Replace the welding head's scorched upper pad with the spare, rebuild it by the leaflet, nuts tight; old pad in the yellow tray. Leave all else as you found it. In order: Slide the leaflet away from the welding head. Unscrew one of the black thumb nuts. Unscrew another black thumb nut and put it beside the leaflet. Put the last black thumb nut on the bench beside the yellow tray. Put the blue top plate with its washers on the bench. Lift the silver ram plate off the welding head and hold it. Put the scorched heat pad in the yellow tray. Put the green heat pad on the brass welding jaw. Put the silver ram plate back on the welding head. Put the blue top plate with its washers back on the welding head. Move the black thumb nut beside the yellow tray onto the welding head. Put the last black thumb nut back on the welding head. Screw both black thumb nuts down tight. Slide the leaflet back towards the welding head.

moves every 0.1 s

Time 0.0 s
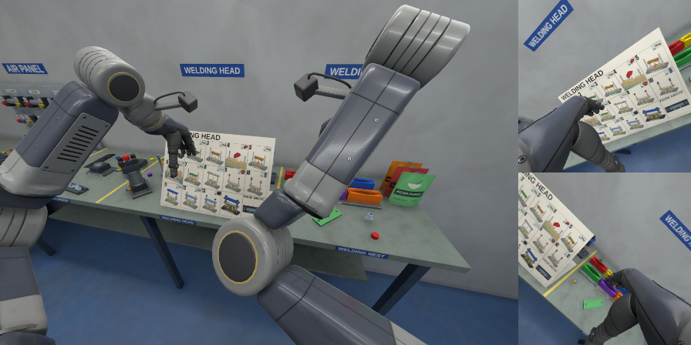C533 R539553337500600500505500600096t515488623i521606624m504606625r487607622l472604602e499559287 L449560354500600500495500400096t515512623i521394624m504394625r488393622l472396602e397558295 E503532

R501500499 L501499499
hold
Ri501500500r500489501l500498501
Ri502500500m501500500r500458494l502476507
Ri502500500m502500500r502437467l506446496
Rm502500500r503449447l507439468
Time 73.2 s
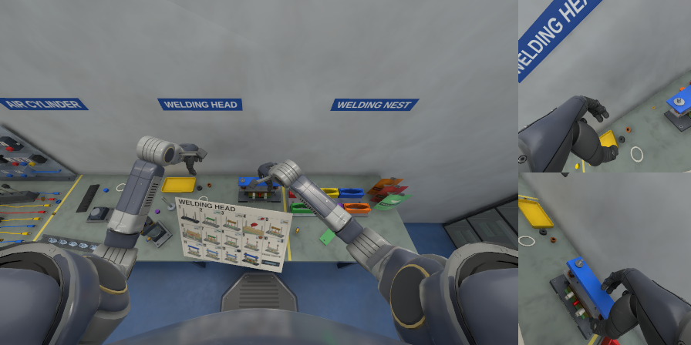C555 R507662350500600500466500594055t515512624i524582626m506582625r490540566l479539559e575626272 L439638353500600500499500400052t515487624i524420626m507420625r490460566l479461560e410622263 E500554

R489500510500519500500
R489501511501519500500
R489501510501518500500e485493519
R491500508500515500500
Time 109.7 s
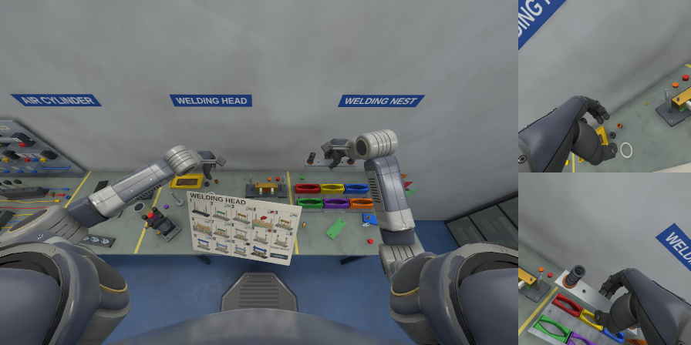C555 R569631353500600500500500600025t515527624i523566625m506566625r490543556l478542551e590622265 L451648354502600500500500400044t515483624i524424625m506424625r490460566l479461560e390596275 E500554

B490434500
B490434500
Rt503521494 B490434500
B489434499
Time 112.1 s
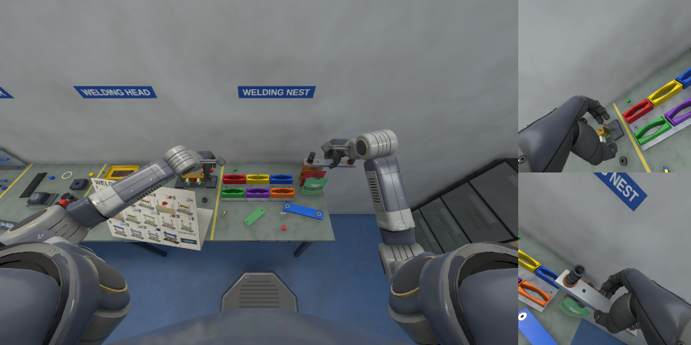C555 R568632353500600500500500600025t515527624i523566625m506566625r490543556l478542551e590622265 L451648354502600500500500400044t515483624i524424625m506424625r490460566l479461560e390596274 E500554

Lt500505501i499493501m499507497
Lt500515501i496483501m499524482
Lt500524500i494476499m499529466
Lt500524498i493478497m501522456
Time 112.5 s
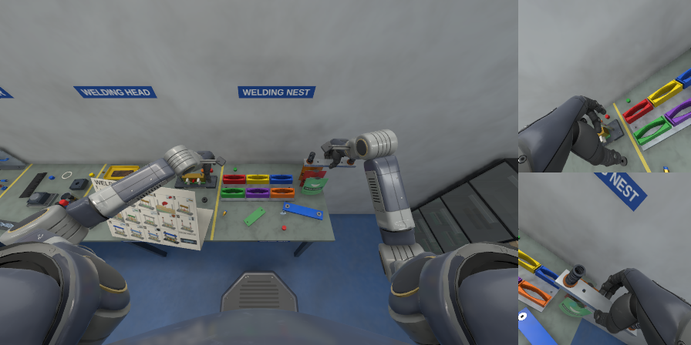C555 R568632353500600500500500600025t515527624i523566625m506566625r490543556l478542551e590622265 L451649354502600500500500400060t515502625i519403626m505452599r490460566l479461560e390596274 E500554

Lm501510472
Lm501502485
Lm500500494
hold
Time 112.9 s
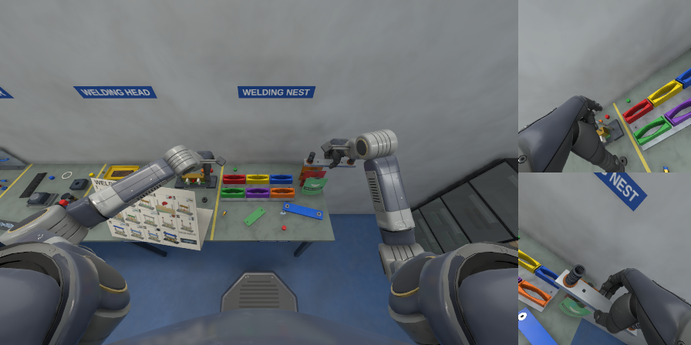C555 R568632353500600500500500600025t515527624i523566625m506566625r490543556l478542551e590622265 L451649354502600500500500400072t515512623i516394624m506456575r490460566l479461560e390596274 E500554

L501501498500499500500t500494501i499507502
L505505496500498500500t500489501i499512502
L511511492500495500500t500486501
L519520488500491500500t500488497i500512496
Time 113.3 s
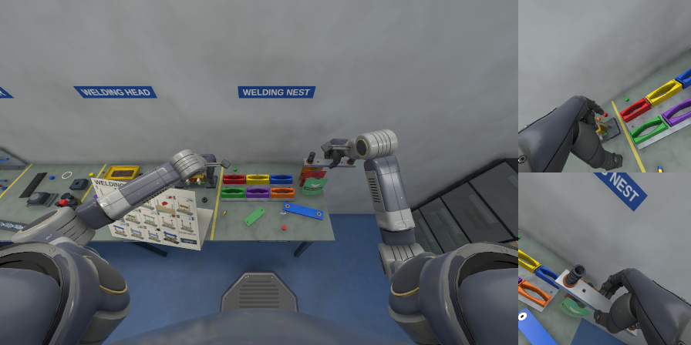C555 R568632353500600500500500600025t515527624i523566625m506566625r490543556l478542551e590622265 L454652352502600500506500400053t515499624i515406626m506456574r490460566l479461560e392599275 E500554

Rt501521493 L525528484500488500500t500489491i500510491
L530533481500486501500t501487483i501512484e528528506
L532535480500485501500t501490492i500506496e533528506
L533536479500485501500t499501499i500500498e536528504
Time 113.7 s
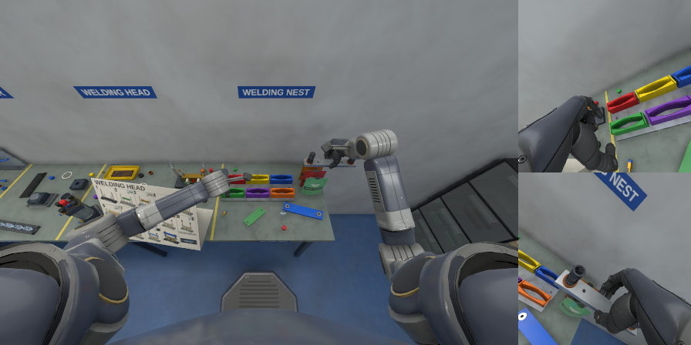C555 R568632353500600500500500600025t515527624i523566625m506566625r490543556l478542551e590622265 L465665345501600500524500403033t516485611i515419613m506456574r490460566l479461560e404611277 E500554

L532536479500485500500t499499496i500502494e538526503
L532536480500485500500t499496497i500505497m500500499r500500499l500500499e539523502
L532536480500485500500t500501498i500500498m500501500r501500500l500501500e542520502
L532536480500485501500t500500501i500501500l500501500e543517503
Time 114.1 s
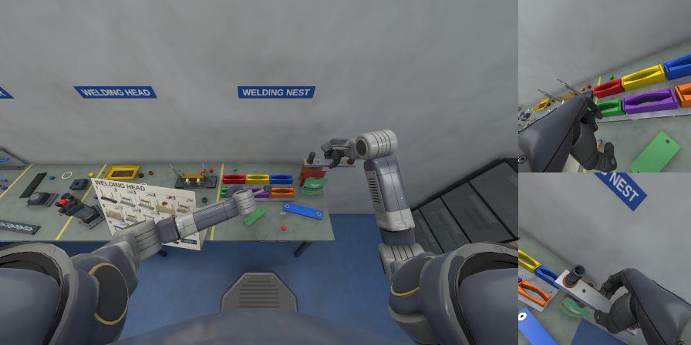C555 R568632353500600500500500600025t515527624i523566625m506566625r490543556l478542551e590622265 L480682337501600500546499411030t515484610i515422612m506456574r490460566l479461559e421622277 E500554

L531535480500485501500t500495500i501506497m500500498r500500498l500500499e543513504
L528532481501486500500t500500499i500500499m500499500r499500500l500499500e540508505
L524526484501489500500t500496499i500503500m500500499r499500499l500499499
L516517489500493500500t501502497i500497498m500500502r500500501l500500501
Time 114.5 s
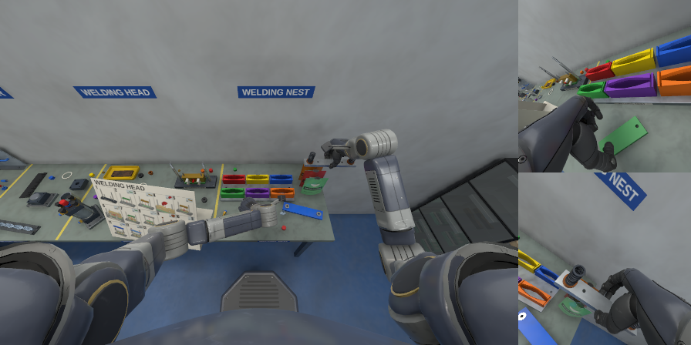C555 R568632353500600500500500600025t515527624i523566625m506566625r490543556l478542551e589622265 L492696329499600500563501423028t515483610i516423610m506456573r490460565l478461559e439626279 E500554

L509510493500496499500m500500501
hold
hold
hold
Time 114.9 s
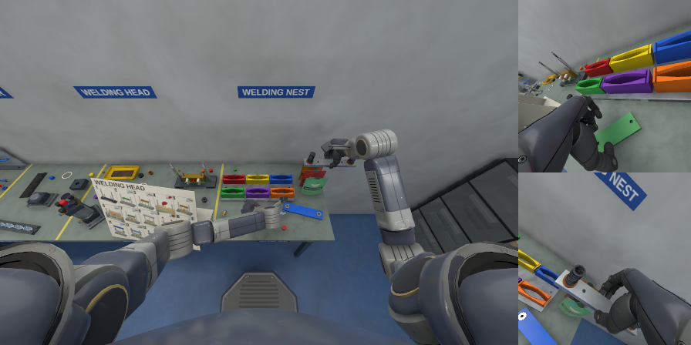C555 R568632353500600500500500600025t515527624i523566625m506566625r490543556l478542551e590622265 L495699328500600500566500425030t516484607i516422607m506456574r490460566l478461559e442626280 E500554

hold
L499504499
L499510499
L499514499
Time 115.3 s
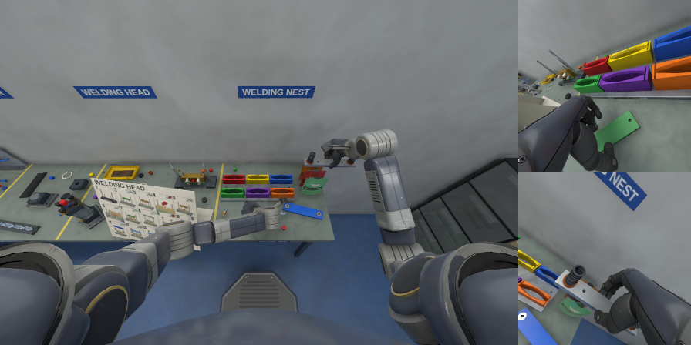C555 R568632353500600500500500600025t515527624i523566625m506566625r490543556l478542551e590622265 L495702328500600500566500425030t516484607i516422607m506456574r490460566l478461559e443626279 E500554

L499516500500500500500
L498516500
L499514499
L499510498
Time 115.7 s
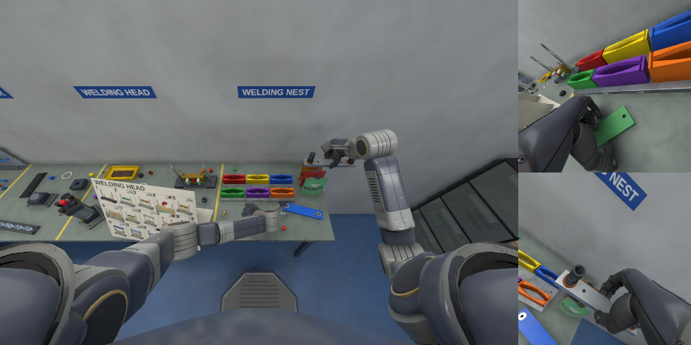C555 R568632353500600500500500600025t515527624i523566625m506566625r490543556l478542551e590622265 L494709328500600500566500425030t516484607i516422607m506456574r490460566l478461560e446626279 E500554

L499506499
hold
Lt500501500
Lt501494499i500505500
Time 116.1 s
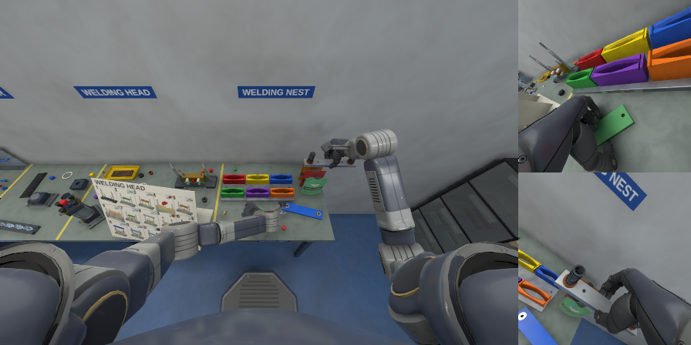C555 R568632353500600500500500600025t515527624i523566625m506566625r490543556l478542551e590622265 L494709328500600500566500425029t516484607i516422607m506456574r490460566l478461560e446626280 E500554

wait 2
Li501504501
Lt500502500i500501500
Lt500499500i500503500m500500498r500500498l501500498
L500500498m500500497r500500497
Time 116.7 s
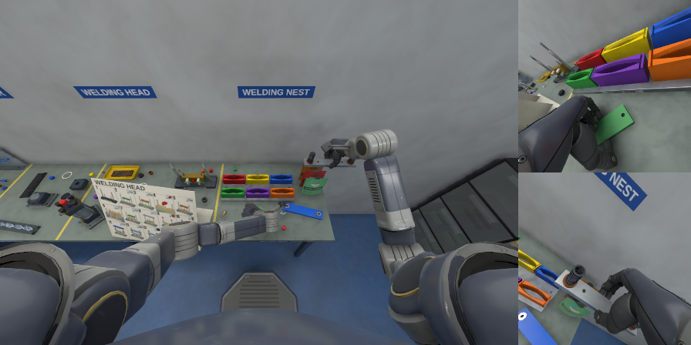C555 R568632353500600500500500600025t515527624i523566625m506566625r490543556l478542551e590622265 L494709328500600500566501425023t516480606i517427607m506456574r490460566l478461559e446626279 E500554

L499497498t500497500i500503500m500500497l501499497
L499494498t500496499i500504499m500500497r500500497
L499492499m500500497r500500497l501500498
L499490499i501504499m500500497r500500497l500500498e496497504
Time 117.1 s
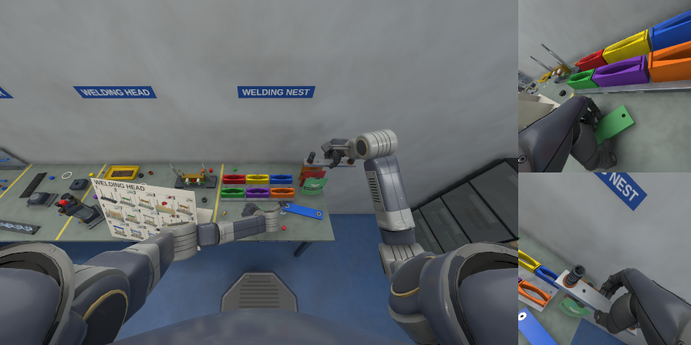C555 R568632353500600500500500600025t515527624i523566625m506566625r490543556l478542551e590622265 L494708328500600500566500425022t516479606i517428607m506456570r490460562l479460556e445626279 E500554

L499488499m500500497r500500497l500500498
L499485500m500500497l500500498
L499481500m500500497r500499498l500499498
L498474502500503500500
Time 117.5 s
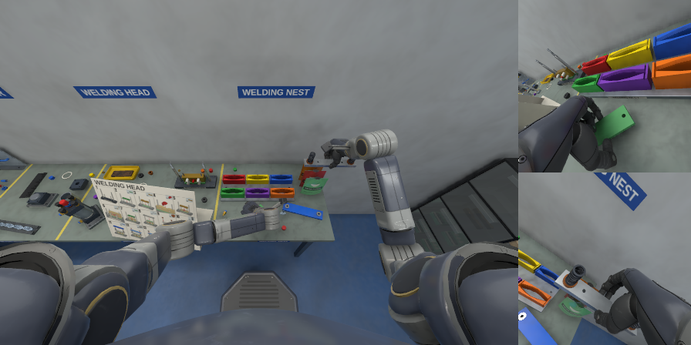C555 R568632353500600500500500600025t515527624i523566625m506566625r490543556l478542551e589622265 L494701328500600500566500425022t516479606i517428607m506456566r490460559l479460553e443626280 E500554

L496466506500507500500
L494463511500511500500i500504499m500499499r500499499l500499499e480494506
L493463515500514500500e478491509
L492463517500515500500e478490509
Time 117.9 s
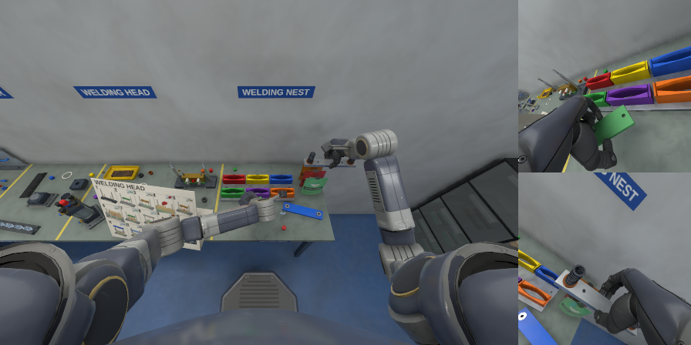C555 R568632353500600500500500600025t515527624i523566625m506566625r490543556l478542551e590622265 L492686333500600500553500416022t516479606i517428607m506455564r490459558l478459552e434623281 E500554

L492463517500516500500e478488509
L493463517500516500500e479486510
L493463517500516500500e480485511
L492463517500515500500e480483511
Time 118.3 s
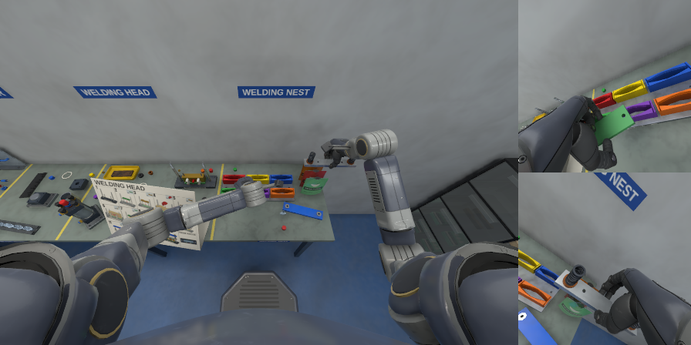C555 R568632353500600500500500600025t515527624i523566625m506566625r490543556l478542551e590623265 L490672340500600500534500406022t516479606i517428607m506455564r490459558l478459552e425618285 E500554

L493463517500515500500e481482511
L493464517500515500500e482481511
L493466516500515499500e483481510
L494471513500512499500
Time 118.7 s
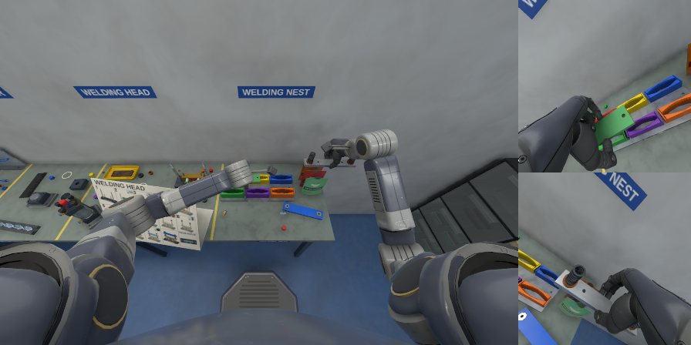C555 R568632353500600500500500600025t515527624i523566625m506566625r490543556l478542551e590622265 L487654349500600500509500400022t516479606i517428607m506455564r490459558l478459552e416609290 E500554

L496480508500508500500
L498489504500505500500
L499495501
hold
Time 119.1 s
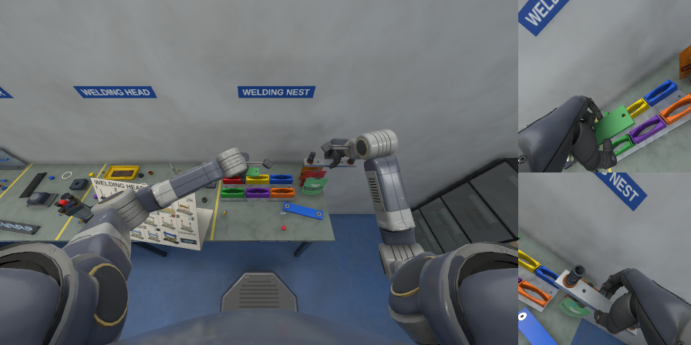C555 R568631353500600500500500600025t515527624i523566625m506566625r490543556l478542551e590622265 L486648352500600500500500400022t516479606i517428607m506455564r490459558l478459552e414606291 E500554

hold
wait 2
L499500498
L499501498
hold
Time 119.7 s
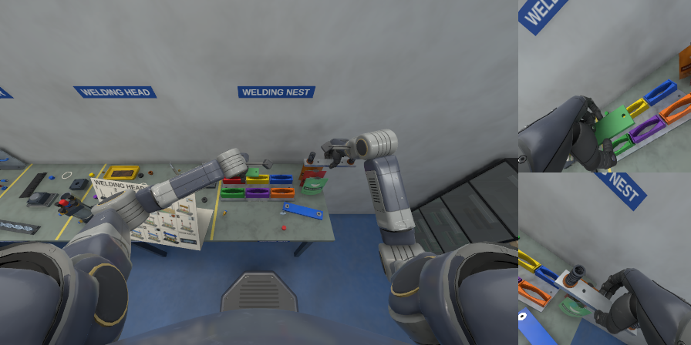C555 R568631353500600500500500600025t515527624i523566625m506566625r490543556l478542551e590622265 L486649351500600500500500400022t516479606i517428607m506455564r490459558l478459552e414607291 E500554

hold
hold
B501503500
B502510500
B505519500
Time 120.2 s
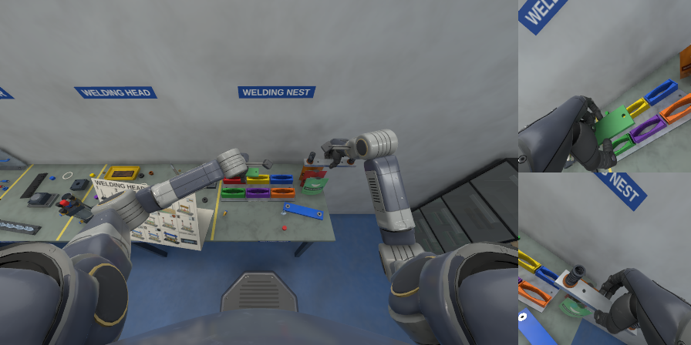C555 R568632353500600500500500600025t515527624i523566625m506566625r490543556l478542551e588622265 L485649351500600500500500400022t516479606i517428607m506455564r490459558l478459552e413607291 E500554

B508529500
B510539500
B512548500
B513554500
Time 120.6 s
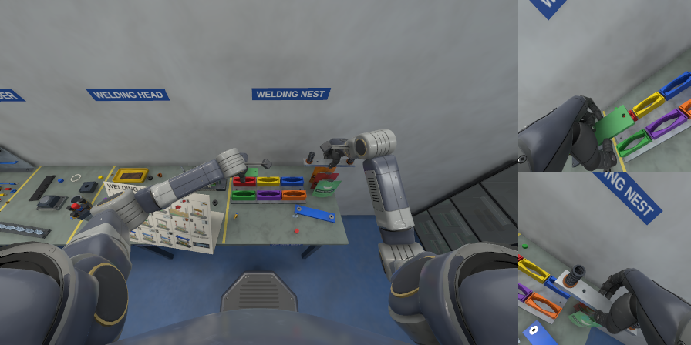C555 R567632353500600500500500600025t515527624i523566625m506566625r490543556l478542551e588622265 L484649352500600500500500400022t516479606i517428607m506455564r490459558l478459552e412607291 E500554

B515558500
B516561501
B516563501
B515563500
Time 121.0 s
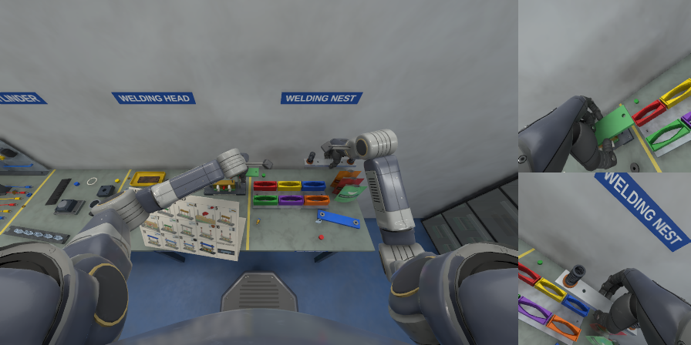C555 R568632353500600500500500600025t515527624i523566625m506566625r490543556l478542551e590622265 L485649351500600500500500400022t516479606i517428607m506455564r490459558l478459552e414607291 E500554

B515562500
B515559500
Lt501497500r499499500 B514554500
L501499499 B512547500
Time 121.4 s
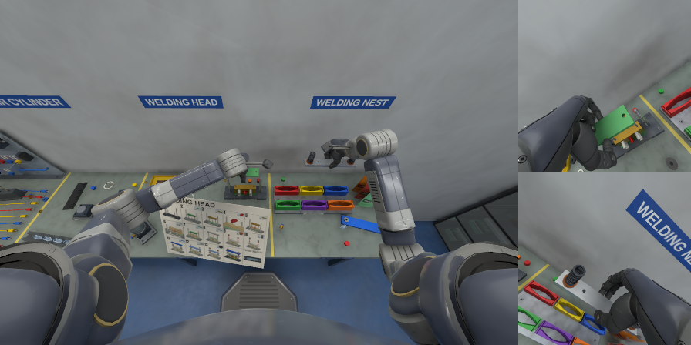C555 R569631353500600500500500600025t515527624i523566625m506566625r490543556l478542551e591622264 L486649351500600500500500400022t516479606i517428607m506455564r490458557l478459552e415607291 E500554

B510539500
B508531500
B506521500
B503511500
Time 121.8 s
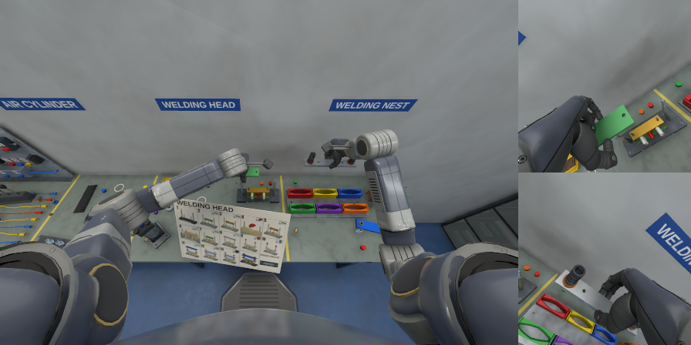C555 R569631353500600500500500600025t515527624i523566625m506566625r490543556l478542551e591622264 L486649351500600500500500400022t517479607i517428607m506455564r490458558l478459552e416607291 E500554

hold
hold
hold
hold
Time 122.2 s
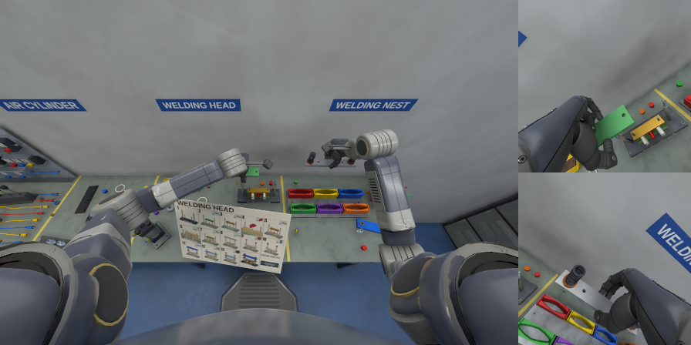C555 R568631353500600500500500600025t515527624i523566625m506566625r490543556l478542551e589622265 L485649351500600500500500400022t517479607i517428607m506455564r490458558l478459552e413607291 E500554

hold
hold
hold
hold
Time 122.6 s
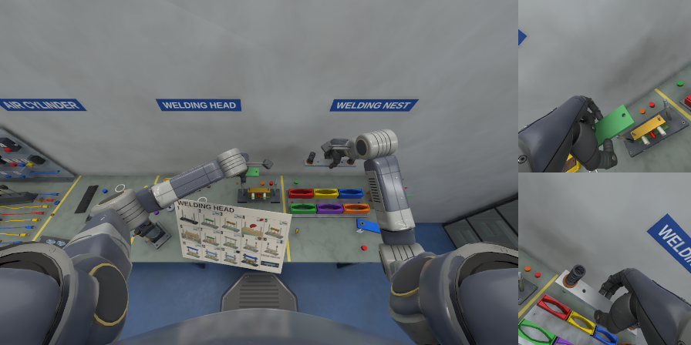C555 R568631353500600500500500600025t515527624i523566625m506566625r490543556l478542551e590622264 L486649351500600500500500400022t517479607i517428607m506455564r490458558l478459552e414607291 E500554

hold
L506502500
L512508502501500499500
L521517504
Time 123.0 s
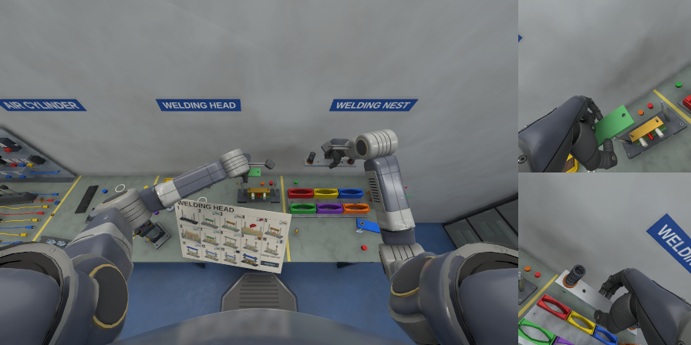C555 R568631353500600500500500600025t515527624i523566625m506566625r490543556l478542551e590622265 L487650352500600500500500400022t517479607i517428607m506455564r490458558l478459552e416607292 E500554

L527527506501500499500
L526539506501500498500e524509504
L519547504e520511499
L509548501502500499500e516512495
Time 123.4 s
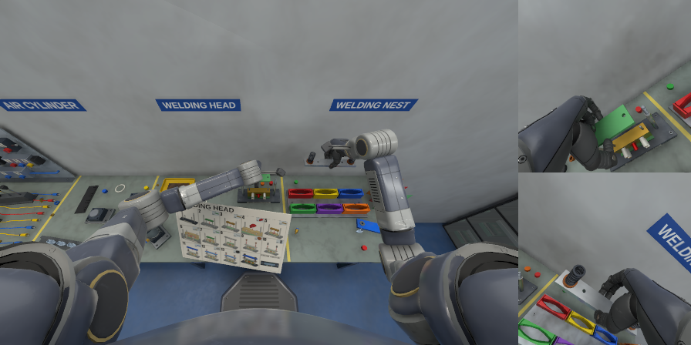C555 R568631353500600500500500600025t515527624i523566625m506566625r490543556l478542551e589622264 L499667355502600500500500400022t517479607i517428607m506455564r490458558l478459552e426611293 E500554

L502544499e511511493
L499532498
L499519498
L499508499
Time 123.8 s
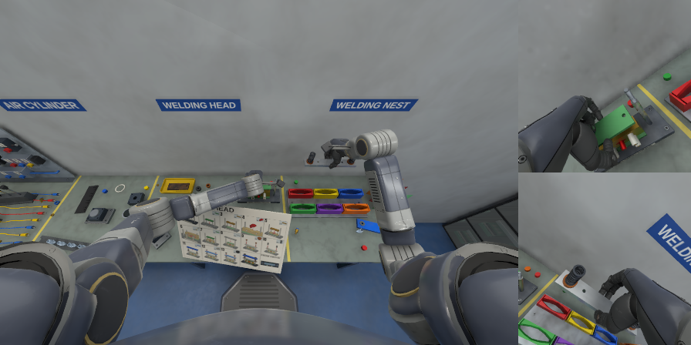C555 R568631353500600500500500600025t515527624i523566625m506566625r490543556l478542551e590622265 L500682355503600502500502400022t517479607i517428607m506455564r490458558l478459552e430615291 E500554

hold
hold
hold
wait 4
L499502499
